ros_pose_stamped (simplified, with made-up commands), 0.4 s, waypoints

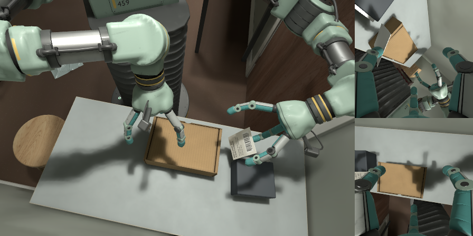R 497 -57 1031, 36 -6 -93, -76 -60 -25, 131, tips 0 -73 147, 64 37 147, -64 37 147. L 589 152 1041, -8 -75 -66, 83 -41 37, 135, tips 0 74 147, 67 -39 147, -65 -37 147. Base. Camera 675 -84 1534, -35 16 -92, 32 95 4
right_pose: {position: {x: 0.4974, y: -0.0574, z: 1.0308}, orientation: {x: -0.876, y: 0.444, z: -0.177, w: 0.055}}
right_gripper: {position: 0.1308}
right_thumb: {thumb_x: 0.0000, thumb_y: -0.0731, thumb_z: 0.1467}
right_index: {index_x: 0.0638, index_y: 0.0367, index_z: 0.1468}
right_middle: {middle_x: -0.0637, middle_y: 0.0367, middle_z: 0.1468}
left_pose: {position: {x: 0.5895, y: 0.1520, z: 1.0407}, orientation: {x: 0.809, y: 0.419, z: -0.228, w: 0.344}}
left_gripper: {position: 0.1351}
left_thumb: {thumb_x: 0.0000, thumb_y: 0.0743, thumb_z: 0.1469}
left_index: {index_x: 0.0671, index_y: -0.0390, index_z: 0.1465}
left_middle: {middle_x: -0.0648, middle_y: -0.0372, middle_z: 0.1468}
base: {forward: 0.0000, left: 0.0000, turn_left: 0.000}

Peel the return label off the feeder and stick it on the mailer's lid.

right_pose: {position: {x: 0.5028, y: -0.0909, z: 0.9876}, orientation: {x: -0.876, y: 0.445, z: -0.177, w: 0.055}}
right_gripper: {position: 0.0974}
right_thumb: {thumb_x: 0.0000, thumb_y: -0.0597, thumb_z: 0.1467}
right_index: {index_x: 0.0466, index_y: 0.0269, index_z: 0.1468}
right_middle: {middle_x: -0.0465, middle_y: 0.0265, middle_z: 0.1468}
left_pose: {position: {x: 0.5678, y: 0.1130, z: 1.0583}, orientation: {x: 0.800, y: 0.366, z: -0.284, w: 0.380}}
left_gripper: {position: 0.1346}
left_thumb: {thumb_x: 0.0000, thumb_y: 0.0748, thumb_z: 0.1469}
left_index: {index_x: 0.0669, index_y: -0.0390, index_z: 0.1466}
left_middle: {middle_x: -0.0644, middle_y: -0.0377, middle_z: 0.1464}
base: {forward: 0.0001, left: 0.0000, turn_left: 0.000}
